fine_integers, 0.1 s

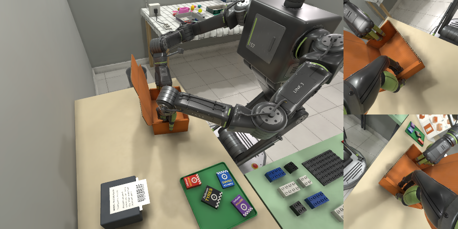R 474 -123 835, -1 -15 -99, 7 99 -15, 3, tips 15 36 124, 22 55 124, 1 53 124, -10 43 56, -22 42 51. L 524 90 821, 5 22 -97, 21 95 22, 4, tips 16 -36 123, 23 -55 123, 6 -55 122, -10 -43 56, -22 -41 51. Base. Camera 684 554 1415, -23 -65 -73, -94 33 1
47364,-12300,83537,-1117,-31301,2345,317,1517,3571,12414,2226,5503,12448,127,5272,12354,-1049,4259,5580,-2190,4170,5057,52413,9018,82055,3397,30746,3488,430,1576,-3551,12280,2280,-5489,12330,555,-5474,12212,-1032,-4281,5609,-2182,-4141,5124,0,0,0

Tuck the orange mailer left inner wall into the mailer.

47226,-12357,82707,-1082,-31212,2384,0,1906,6882,10820,2021,4040,11788,466,4066,11700,-1072,4285,5548,-2116,4085,5118,52408,8994,80660,3418,30824,3339,0,1771,-5774,11376,2134,-4674,12039,511,-4883,11973,-1047,-4311,5598,-2132,-4133,5134,6,7,-2
